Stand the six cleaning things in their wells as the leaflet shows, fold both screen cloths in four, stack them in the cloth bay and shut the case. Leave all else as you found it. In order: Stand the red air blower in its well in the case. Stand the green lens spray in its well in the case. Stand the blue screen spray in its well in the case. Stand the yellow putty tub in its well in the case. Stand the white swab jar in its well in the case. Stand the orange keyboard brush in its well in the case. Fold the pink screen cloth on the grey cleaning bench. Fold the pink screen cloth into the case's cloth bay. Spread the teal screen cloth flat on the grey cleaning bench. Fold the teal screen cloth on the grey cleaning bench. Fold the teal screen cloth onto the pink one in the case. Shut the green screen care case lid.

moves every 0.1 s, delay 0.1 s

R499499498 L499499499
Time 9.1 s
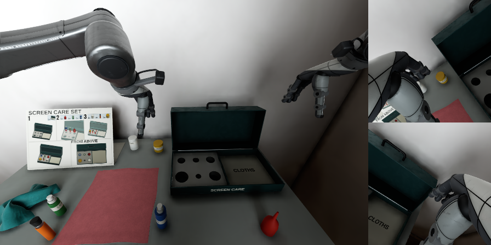C530 R594541354500600500496500600104t509490633i525612635m507613635r489613631e631494246 L470554348500600500504500400104t509510633i525388635m506387635r489387631e386513302 E498529

E501509
E504528
E506548
E507553
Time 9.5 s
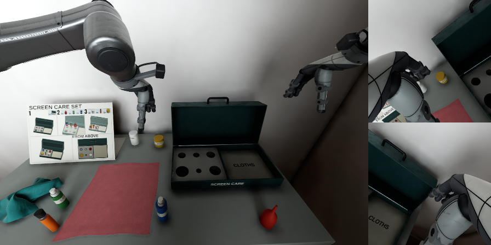C533 R595540353500600500497500600104t509490633i525612635m507613635r489613631e631493246 L471553348500600500503500400104t509510633i525388635m506387635r489387631e387512304 E499533

E505539
hold
hold
hold
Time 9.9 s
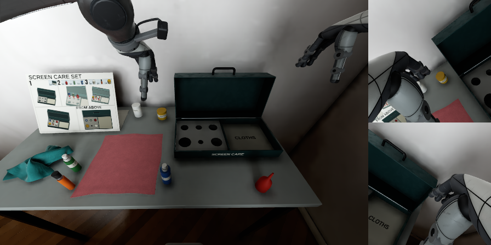C542 R597537353500600500499500600104t509490633i525612635m507613635r489613631e631489244 L473549350500600500501500400104t509510633i525388635m506387635r489387631e388509307 E500542

hold
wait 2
B499499500
B491494500
B478485501
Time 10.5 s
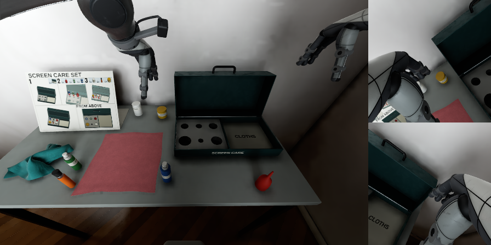C542 R597537353500600500499500600104t509490633i525612635m507613635r489613631e631489244 L473549350500600500501500400104t509510633i525388635m506387635r489387631e388509307 E500542

B465477502
B460474502
L504497494 B463476501
B474483501
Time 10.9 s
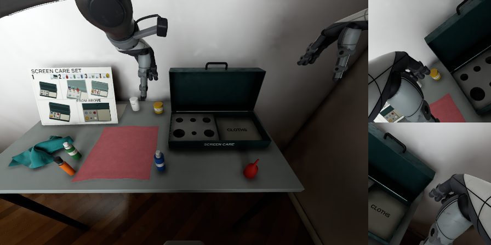C542 R597536352500600500499500600104t509490633i525612635m507613635r489613631e630490246 L473549350500600500501500400104t509510633i525388635m506387635r489387631e387508310 E500542

hold
hold
hold
hold
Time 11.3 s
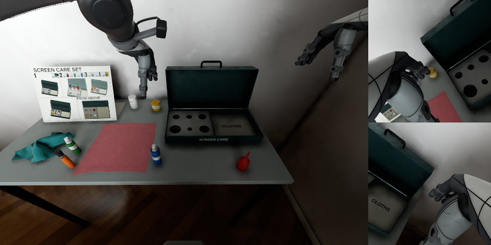C542 R597537354500600500499500600104t509490633i525612635m507613635r489613631e630488245 L473550351500600500502500400104t509510633i525388635m506387635r489387631e388509307 E500542

hold
hold
hold
hold
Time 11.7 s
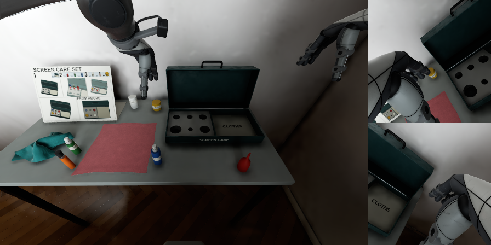C542 R597536353500600500499500600104t509490633i525612635m507613635r489613631e631490245 L473549350500600500501500400104t509510633i525388635m506387635r489387631e388509308 E500542

hold
hold
hold
hold
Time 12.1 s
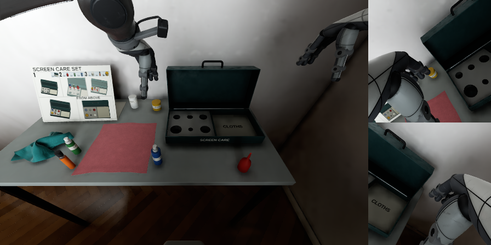C542 R597537353500600500499500600104t509490633i525612635m507613635r489613631e631489244 L473550350500600500501500400104t509510633i525388635m506387635r489387631e389509307 E500542

Lr499511501
Lr499545493
Li501500500r500563468
Lr501552444
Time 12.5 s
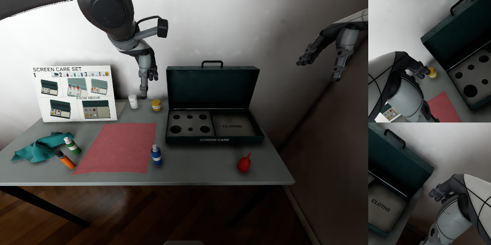C542 R597537353500600500499500600104t509490633i525612635m507613635r489613631e631489244 L473549350500600500501500400104t509510633i525388635m506387635r487419629e388509307 E500542

Lr502523451
hold
Lr500500492
hold
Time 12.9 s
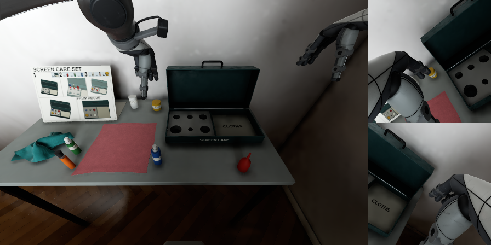C542 R597537353500600500499500600104t509490633i525612635m507613635r489613631e631489244 L473549350500600500501500400104t509510633i526388635m506387635r489457573e388509308 E500542

hold
Rr499489501
Rr499455493
Ri501500500r500437468
Rr501448444
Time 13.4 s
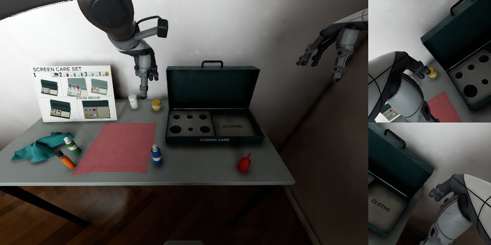C542 R597537353500600500499500600104t509490633i525612635m507613635r487581629e631489244 L473549350500600500501500400104t509510633i526388635m506387635r489457572e388509307 E500542

Rr502477451
hold
Rr500500492
Rr500500497
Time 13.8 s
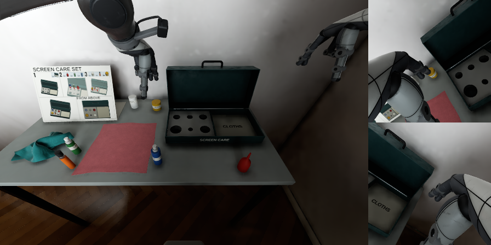C542 R597537353500600500499500600104t509490633i526612635m507613635r489543573e631489244 L473549350500600500501500400104t509510633i526388635m506387635r489457572e388509307 E500542

L500500499
L502501497499499497500
L506502495498499493500
L511504492496498489500e497505500
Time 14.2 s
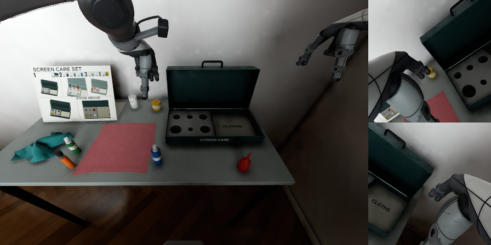C542 R597537353500600500499500600104t509490633i526612635m507613635r489543571e631489244 L474550350503600499502499400104t509510633i526388635m506387635r489457572e388509308 E500542

L517505489494496485500e497506501
L522505486491494480500e496508501
L526504483488492475500e494511501
L529501480485490471500e492514500
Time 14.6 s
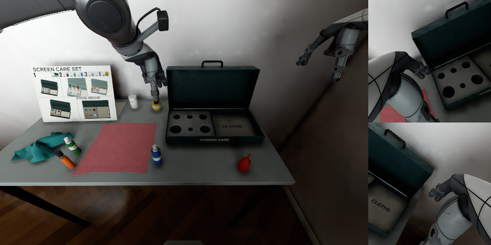C542 R597537353500600500499500600104t509490633i526612635m507613635r489543571e631489244 L483552345526596490507488401104t509510633i526388635m506387635r489457572e387511308 E500542

L531497477481488468500e491516500
L533491476476485465500e491517500
L533484477471482462500e489518499
L530476479466479460500e488520498
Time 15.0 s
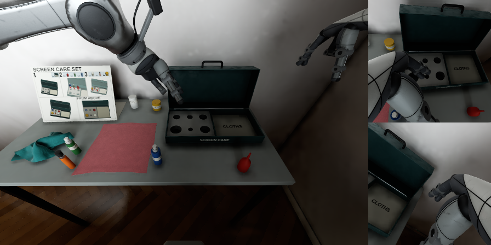C542 R597537353500600500499500600104t509490633i526612635m507613635r489543571e631489244 L499549336569568476513456411104t509510633i526388635m506387635r489457572e384516308 E500542

L526469483460477459500e487521497
L519463489454476458500e486524496
L512459498449475458500e487525496
L503458509444474458500e485524494
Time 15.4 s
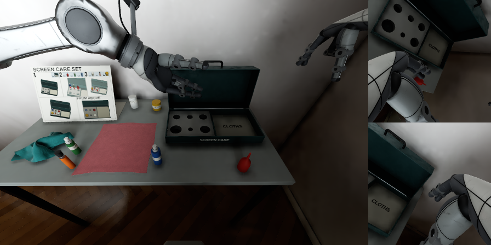C542 R597537353500600500499500600104t509490633i526612635m507613635r489543571e631489244 L511533331599504484496411454104t509510633i526388635m506387635r489457572e379524306 E500542

L494460519439474457500
L486462528434475456500
L480464536430477453500
L475471543429479452500
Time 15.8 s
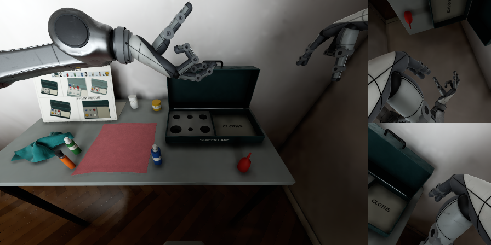C542 R597536353500600500499500600104t509490633i526612635m507613635r489543571e631489244 L507515342580456541444421525104t509510633i526388635m506387635r489457572e374531303 E500542

L472482547430480452500
L474493547433481453500
L476507545437481456500
L477522540440480460500
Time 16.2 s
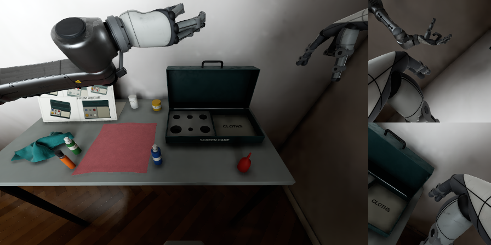C542 R597536353500600500499500600104t509490633i526612635m507613635r489543571e631489244 L495510364537487592409514538104t509510633i526388635m506387635r489457572e372538303 E500542

L477537534443479464500
L478549526445477468500e510516511
L479557516448475473500e509515511
L481562506452475478500
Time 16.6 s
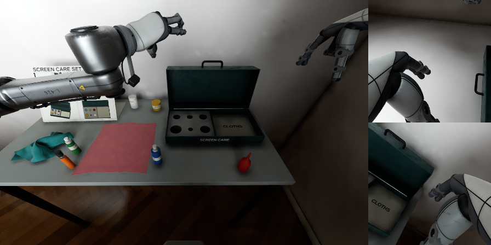C542 R597536353500600500499500600104t509490633i526612635m507613635r489543571e631489244 L485529377517549585428565477104t509510633i526388635m506387635r489457572e375543307 E500542

L481563497456474483500
L482561489460474488500
L482556482464475492500
L483550478468477495500e507506507
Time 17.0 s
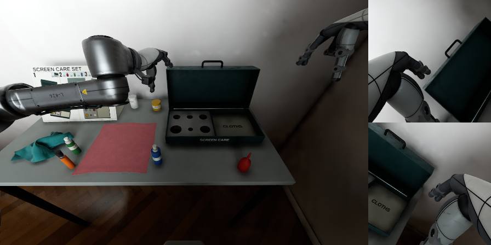C542 R597536353500600500499500600104t509490633i526612635m507613635r489543571e631489244 L477557374510588547462547420104t509510633i526388635m506387635r489457572e378548310 E500542

L483543476473479498500e507508507
L484535476477482501500e507507506
L486529477481485503500
L487522480485487503500
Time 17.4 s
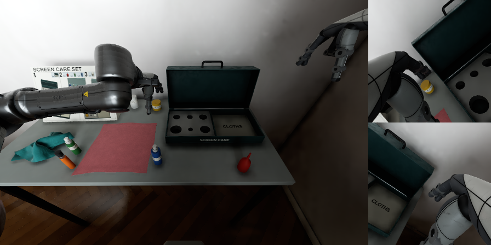C542 R597537353500600500499500600104t509490633i526612635m507613635r489543571e631489244 L471574364505599515489515402104t509510633i526388635m506387635r489457572e380551312 E500542

L490516483489490503500
L493510488493494503500
L495505492496497502500
L498502496498498501500
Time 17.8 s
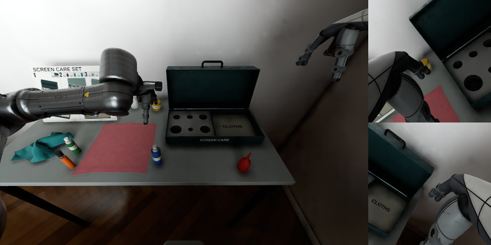C542 R597537353500600500499500600104t509490633i526612635m507613635r489543571e631489244 L467581357500600501501501400104t509510633i526388635m506387635r489457572e381551313 E500542

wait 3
L499499499
hold
hold
L499498498
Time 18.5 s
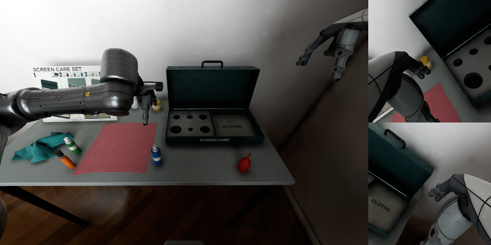C542 R597537353500600500499500600104t509490633i526612635m507613635r489543571e631489244 L467581357500600500502500400104t509510633i526388635m506387635r489457572e381551313 E500542

hold
hold
hold
L511501494t501495501i500504501m500504500
L525503490t501491501i500508501m500507500
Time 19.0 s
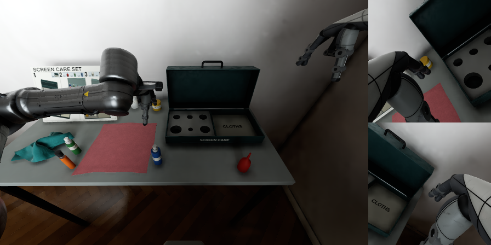C542 R597537353500600500499500600104t509490633i526612635m507613635r489543571e631489244 L467581357500600500502500400104t509510633i526388635m506387635r489457572e381551313 E500542

L539505485t502489500i500510500m500510500e534500524
L548506483t502490500i500510500m500510500e540481525
L551507481t502491500i500509500m500510500e544472524
L550506481t501495500i500504500m500505500e546473522
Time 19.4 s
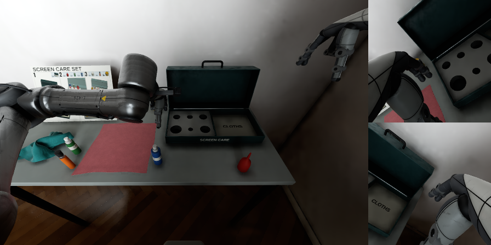C542 R597536353500600500499500600104t509490633i526612635m507613635r489543571e631489244 L481583352500600500502500400083t511498634i526399636m506398635r489457572e394548322 E500542

L550506481t501496500i500503500m500505500e550479520
L550507481i500503500m500504500e551478517
L550508481t500496500i500501500m500502500r500500499e552482514
L550506481500501499500t501485499i499506500m500507499r500500497e555478509
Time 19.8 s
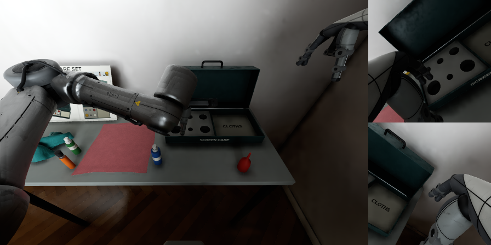C542 R597536353500600500499500600104t509490633i526612635m507613635r489543571e631489244 L502586344499600500502500400070t512492634i526405636m506405635r489457572e414538330 E500542

L550507480t500499500i500501500m500501500r501500500e554486507
L549506481t499504500r500500501e557484502
L549506481e556484499
L550506481e555491497
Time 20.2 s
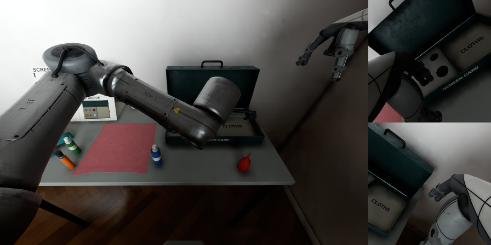C542 R597537353500600500499500600104t509490633i526612635m507613635r489543571e631489244 L524590337499600500501500400064t512488634i525408636m506408635r489457571e438531333 E500542

L550507481e555501495
L550507481e554503492
L548507482e552492487
L545508483e550491484
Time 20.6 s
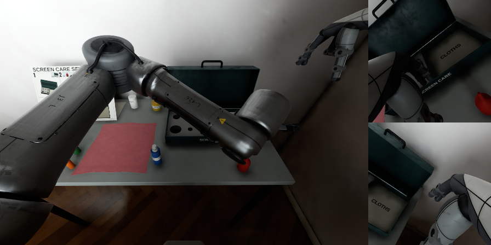C542 R597536353500600500499500600104t509490633i526612635m507613635r489543571e630489244 L545593330499600500501500400067t512491634i526407636m506407635r489457572e461528331 E500542

L533511487
L520514491
L508510496
hold
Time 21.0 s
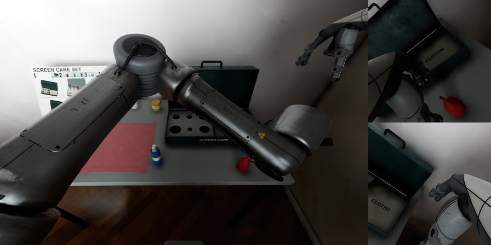C542 R597537353500600500499500600104t509490633i526612635m507613635r489543571e630489245 L559598325499600500501500400067t512491634i526407636m506407635r489457572e476528327 E500542

hold
hold
L499512499t500498500m500502500
L499526500t501495500i500504500m500505500
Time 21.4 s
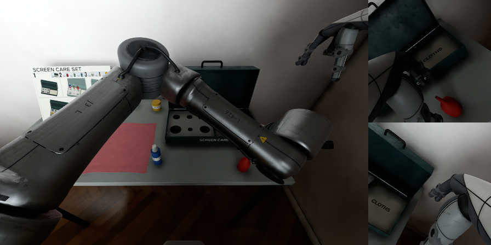C542 R597537353500600500499500600104t509490633i526612635m507613635r489543571e630489244 L560599325500600500501500400067t512491634i526407636m506407635r489457572e478528327 E500542

L499533500
L499533500t501495500m500505500
L499532500t501496500i500504500m500505500e506520500
L499530499t501496500i500504500m500505500e506516499
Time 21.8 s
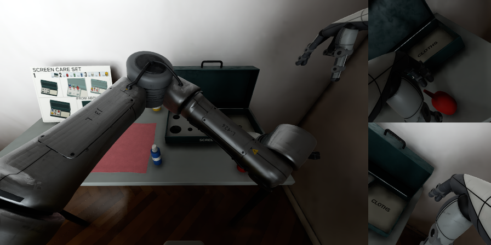C542 R597537353500600500499500600104t509490633i526612635m507613635r489543571e630489244 L560611325500600500501500400058t513486634i526411636m506412635r489457572e479536327 E500542

L499519498t501496500i500504500m501505500e504510499
L499507499i500505500m501505500e501506500
Lt501497500i500505499m500505500
Lt501497500i500506499m500505500
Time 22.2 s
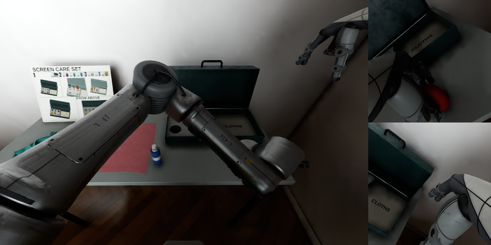C542 R597536353500600500499500600104t509490633i526612635m507613635r489543571e630489244 L560620325500600500501500400048t513481634i526416636m507419635r489457572e480541327 E500542

Lt501496500i500505500m500505500
Li500504500m500505500
Lt501496500i500504500m500505500
Lt500501500i500505500m500500499
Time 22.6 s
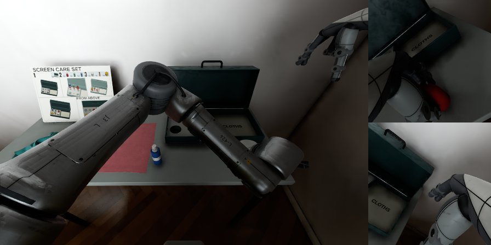C542 R597537353500600500499500600104t509490633i526612635m507613635r489543571e630489244 L560620325500600500501500400038t514478634i526423635m507425636r489457572e480541327 E500542

hold
Lt500496500i499500500m500503500
Lt501489498i500501499m500505499r500500498
Lt501489498i500501499m500505499r500500497
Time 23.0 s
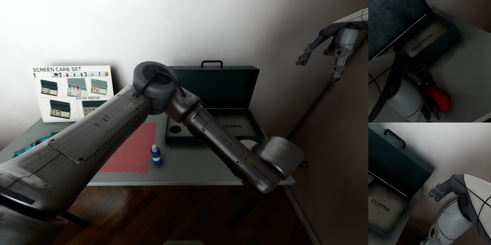C542 R597537353500600500499500600104t509490633i526612635m507613635r489543571e630489244 L560620325500600500501500400038t514479634i526425636m507426635r489457572e480541327 E500542

Lt501490498i500503499m500505498r500500497
Lt500491498i499505499m499506498r500500497
L499497500t500491499m499507498r500500497
L497487502500499500500t500491498r500500497
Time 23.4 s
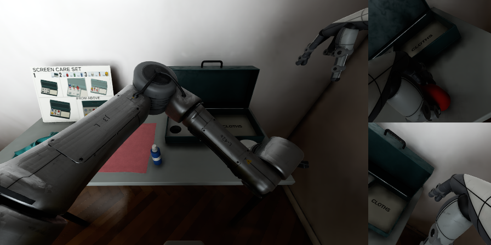C542 R597537353500600500499500600104t509490633i526612635m507613635r489543571e630489244 L560620325500600500501500400034t514476634i526425635m507427635r489457568e480541327 E500542

L494476507500498500500t500490498r500499497
L486471520500496500500t500489498i500504499r500499497
L479471532500494500500t500489498i500505499m500506498r500499497
L475473539500493500500t500489498m500507498r500499497e473483507
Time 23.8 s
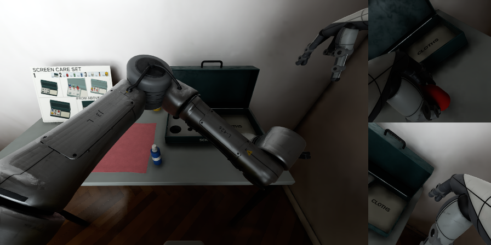C542 R597537353500600500499500600104t509490633i526612635m507613635r489543571e630489245 L558612329500600500504500400032t514475634i525426635m506428635r489456564e476537329 E500542

L474476541500493500500t500488498i499506499e473484506
L474479542500493500500t500487498m500507498r500499498e474488505
L475482543501494500500t500487497m500508498r500498499e473493505
L475486545t500487497r500499499e474497505
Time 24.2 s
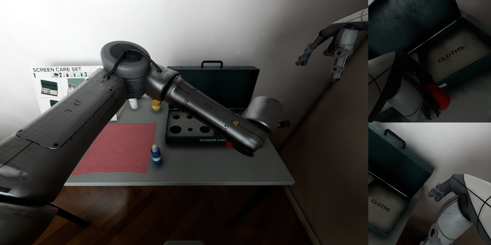C542 R597537353500600500499500600104t509490633i526612635m507613635r489543571e631489244 L548603346500600499514499401030t514474634i525427635m507429635r489455561e464530331 E500542

L476492547500500500500t500487497e475501505
L477498548500503500500t499488497e477503504
L478503548501505500500t499488497e479508504
L479505548501506500500t499488497i500505499e482511504
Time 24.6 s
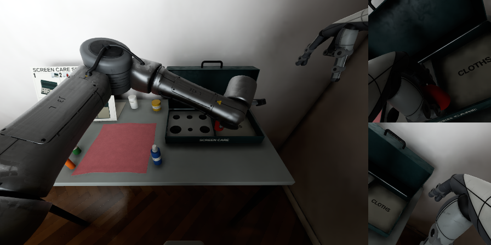C542 R597537353500600500499500600104t509490633i526612635m507613635r489543571e631489244 L538599366500600499515499401029t515474634i525427635m507429635r489453560e454530333 E500542

L479505549501506500500t499488497e483510503
L480507548501507499500t499488497e486512503
L481507545501506499500t499488497e488512502
L485510534501505499500t499488497
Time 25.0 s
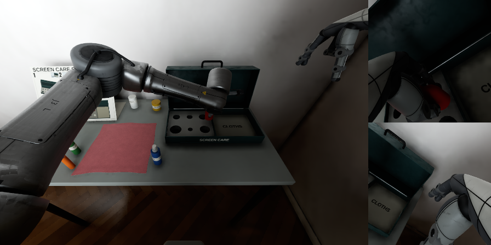C542 R597537353500600500499500600104t509490633i526612635m507613635r489543571e631489244 L529602386500600499506499400029t515474634i525428635m507429635r489453560e446533334 E500542

L490511521501503500500t498488497
L495508509t498488498
L498503502t498488498
Lt498488497
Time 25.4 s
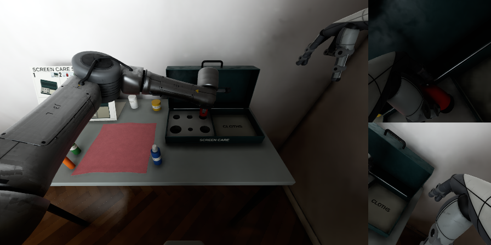C542 R597537353500600500499500600104t509490633i526612635m507613635r489543571e631489244 L525606397500600499502499400029t515474634i525428635m507429635r489453560e444537334 E500542

Lt498488497
Lt498488497
L499501499t498488497
L500503498t498488497
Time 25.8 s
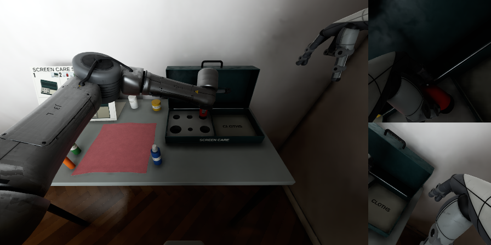C542 R597537353500600500499500600104t509490633i526612635m507613635r489543571e631489244 L525606397500600500502500400029t515474634i525428635m507429635r489453560e444537334 E500542

L500506498t498488497m500507497
L500507498t498488497
L500510498t497488497
L500512498t497488497m499507497
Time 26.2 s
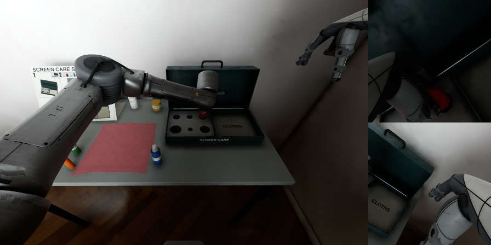C542 R597537353500600500499500600104t509490633i526612635m507613635r489543571e631489244 L525609397500600500502500400029t515474634i525428635m507430635r489453560e445539335 E500542

L499513499t497488497
L500513498t497487497i500503499
L501514499t497487497m500506498
L502512499t497487497
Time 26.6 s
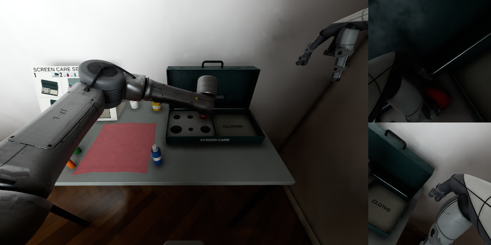C542 R597536353500600500499500600104t509490633i526612635m507613635r489543571e631489245 L525613397500600500502500400028t515474634i525429634m506430634r489453560e445542335 E500542

Lt497487497
L499500498t497487497
Lt497487497
Lt497488497
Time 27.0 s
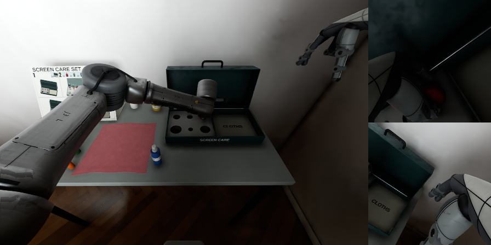C542 R597537353500600500499500600104t509490633i526612635m507613635r489543571e631489244 L525617397500600500502500400029t515474634i526428635m507430634r489453560e445544335 E500542

Lt497491498m500505499
Lt499497500i500501500m500502500
Lt500501500i500499500m500500499
Lm500499500
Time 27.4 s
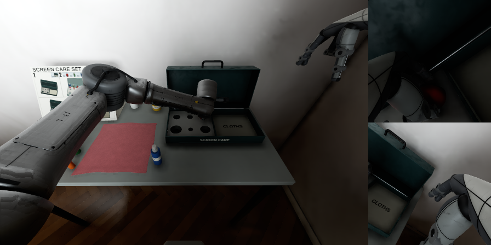C542 R597537353500600500499500600104t509490633i526612635m507613635r489543571e631489244 L526617397500600500502500400030t514475634i526428635m507429635r489453560e445545335 E500542

Li500499500
Lt500500499i500499500m500499500
Lt500502500i500497500m500497500
Lt499506500i500492500m500491500r500501503
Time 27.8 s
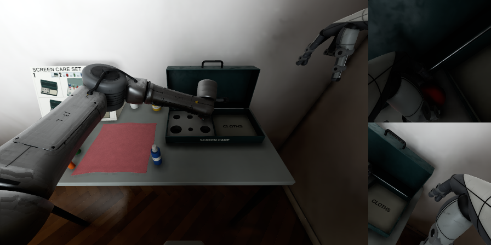C542 R597537353500600500499500600104t509490633i526612635m507613635r489543571e631489244 L526617397500600500502500400034t514477633i526426635m507427635r489453560e445545335 E500542

Lt498510500i500489500m500486500r500501505
Lt499508500m500489500r500501506
Lt499503500r500501506
Li500498500r500501505
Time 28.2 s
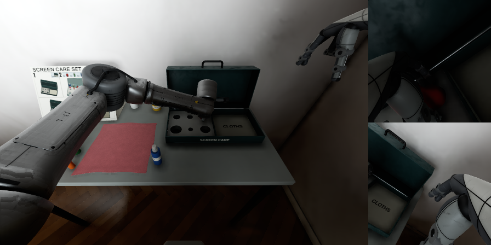C542 R597537353500600500499500600104t509490633i526612635m507613635r489543571e631489244 L526617397500600500502500400055t513486634i526415635m507414635r489455566e445545335 E500542

Lr500501504
Lr500501503
L499498499
hold
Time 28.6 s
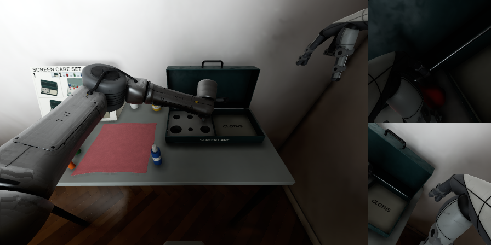C542 R597537353500600500499500600104t509490633i526612635m507613635r489543571e631489244 L526617397500600500502500400056t513485634i526414635m507413635r489456571e445545335 E500542

hold
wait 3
L499496499
L499484499e501488499
L498471498
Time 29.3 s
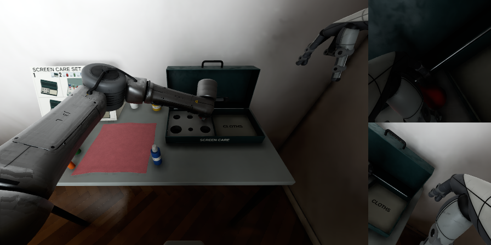C542 R597537353500600500499500600104t509490633i526612635m507613635r489543571e631489244 L526616397500600500502500400056t513485634i526414635m507413635r489457571e445544335 E500542

L492458497
L483454495
L468463492e467475495
L454479488e456483494
